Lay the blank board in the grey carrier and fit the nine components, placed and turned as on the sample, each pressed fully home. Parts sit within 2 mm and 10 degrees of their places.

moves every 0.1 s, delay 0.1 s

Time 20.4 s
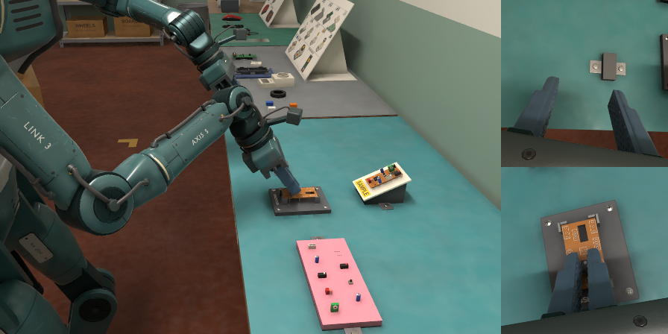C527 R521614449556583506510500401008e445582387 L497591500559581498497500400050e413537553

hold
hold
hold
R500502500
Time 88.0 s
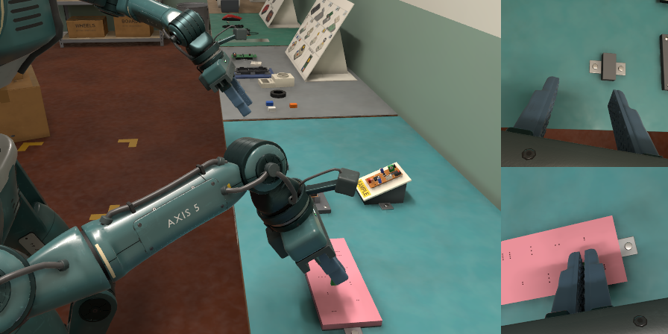C527 R530606378555583506511500401003e437574334 L497591500559581498497500400050e413537553

R500500549e514511534
R500501551e514509535
R500501551e514507536
R500500550500499500500e514505536
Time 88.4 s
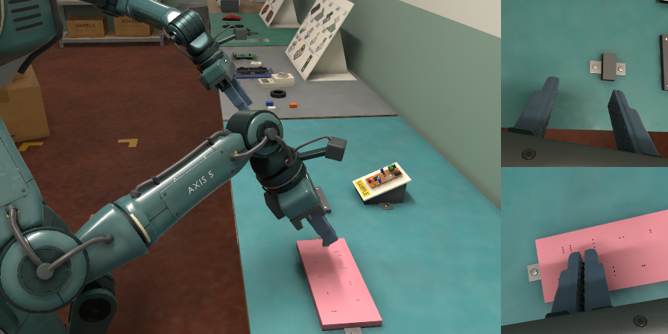C527 R529606403555583506511500401003e445580352 L497590500559581498497500400050e413537553

R500500550e513503537
R500500551e512501538
R500500551e511499539
R500500550e510497539
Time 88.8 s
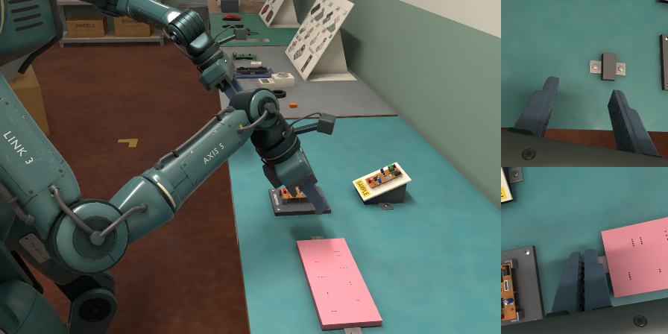C527 R529606426555583506511500401003e450580369 L497591500559581498497500400050e413537553

R500500549e509495539
R500500548
R499502542
R499505532
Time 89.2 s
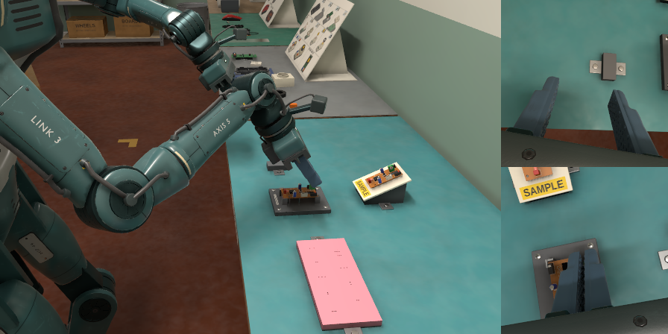C527 R529606446555583506511500401003e454577385 L497591500559581498497500400050e413537553

R500510518
R500513507
R500510501
hold
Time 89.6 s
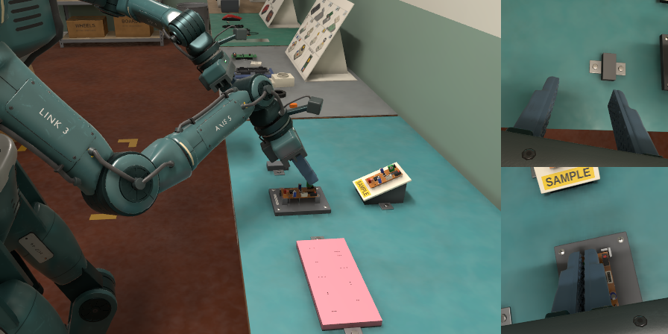C527 R529610451555583506511500401003e453577389 L497591500559581498497500400050e413537553

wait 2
R500501500
R500502500
R500503500
R500504500
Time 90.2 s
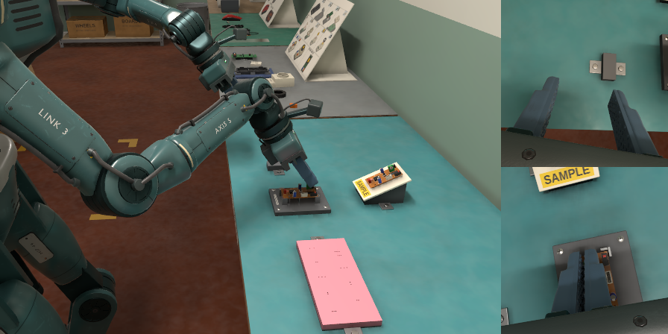C527 R529611451555583507512500401003e453577389 L497591500559581498497500400050e413537553

hold
hold
R500504500
R500507500
R499510500
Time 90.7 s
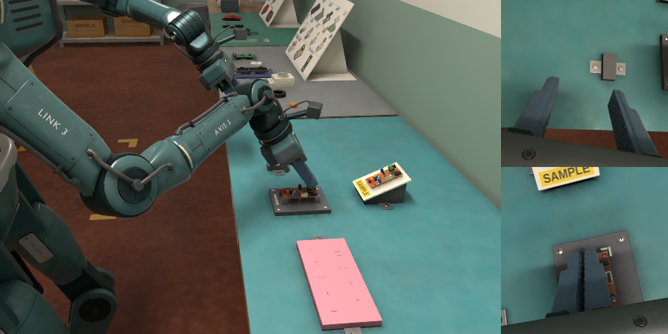C527 R529612451556583507512500401003e453577389 L497590500559581498497500400050e413537553

R499512500
R499512499
R500511499
R500508499
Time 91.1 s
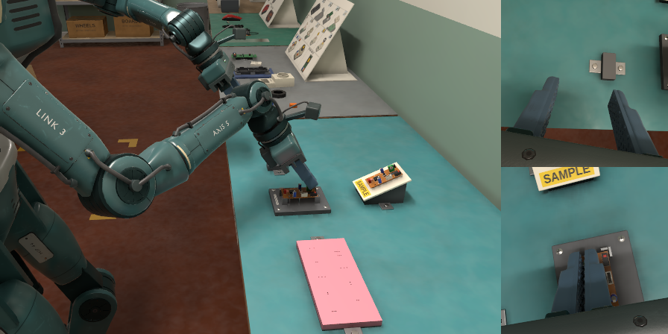C527 R529612451557582507512500401003e453577388 L497590500559581498497500400050e413537553

R499504500
R499501500
R499499500
R499498500
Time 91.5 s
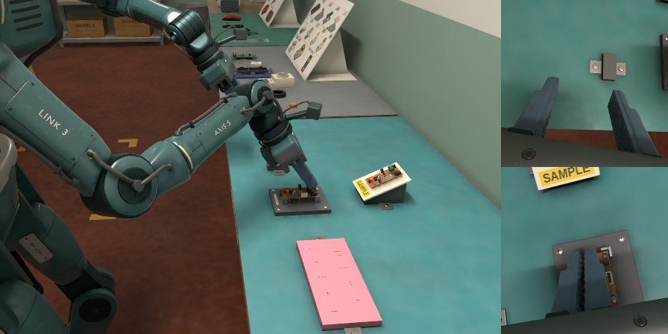C527 R529612451556583507512500401003e453577388 L497591500559581498497500400050e413537553

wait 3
R499499500
R499498500
hold
hold
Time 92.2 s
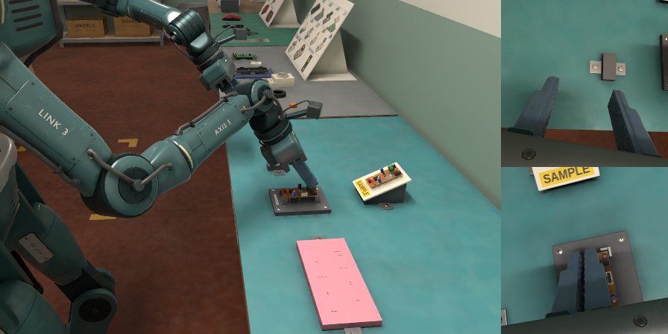C527 R529611451556583507512500401003e453577388 L497590500559581498497500400050e413537553

hold
R500502500
R500504500500500500510
R499502500500500500506
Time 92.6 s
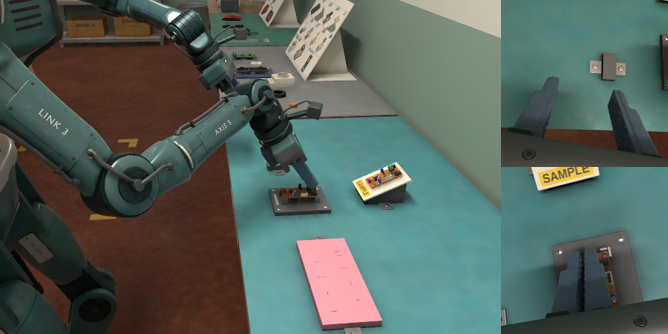C527 R529612451556583507512500401008e453577388 L497590500559581498497500400050e413537553

R500499500
R500490500
R499481499500500500540
R494474494500500500540e500501497
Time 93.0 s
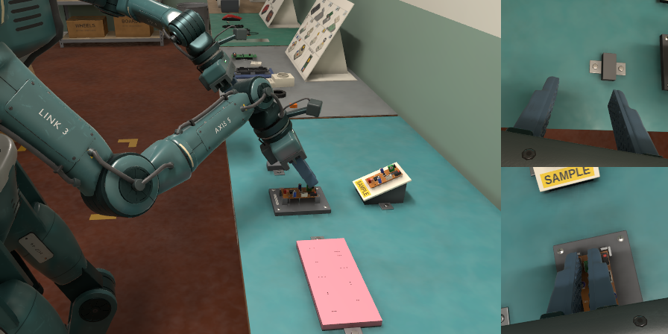C527 R529608451556583507512500401015e454576388 L497591500559581498497500400050e413537553

R488471488500500500540e497504492
R481472481500500499540e494507484
R476474475499500499537e491509479
R473476473
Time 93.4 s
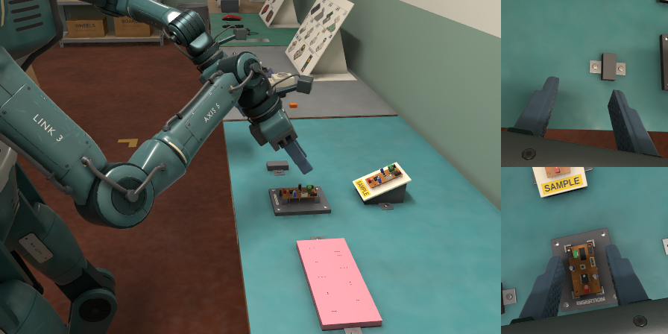C527 R521595443557582507512500401051e451579382 L497591500559581498497500400050e413537553

R474477474500501500500
R478481478
R484486484500500500500
R492493491
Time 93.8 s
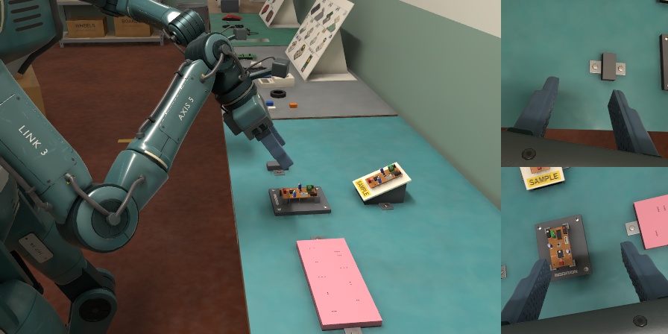C527 R512587434557582507511500401070e449582375 L497590500559581498497500400050e413537554

hold
hold
hold
hold
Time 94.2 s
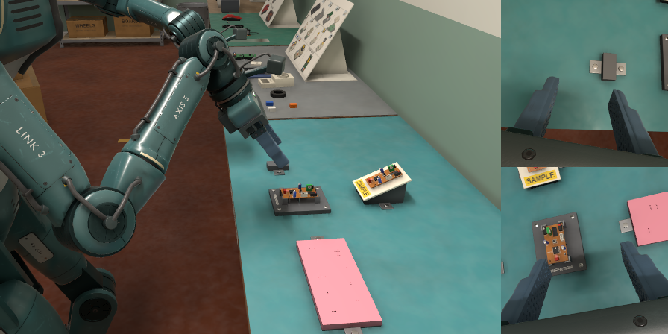C527 R511586433557582507511500401070e448582374 L497591500559581498497500400050e413537554

hold
hold
hold
hold
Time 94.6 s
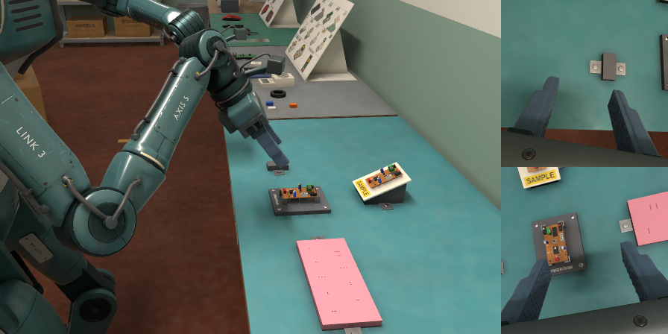C527 R511586433557582507511500401070e448582374 L497591500559581498497500400050e413537553

hold
hold
hold
hold
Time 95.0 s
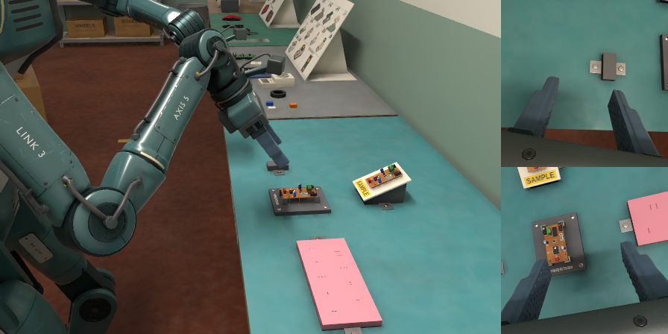C527 R511586433557582507511500401070e448582374 L497591500559581498497500400050e413537553

done
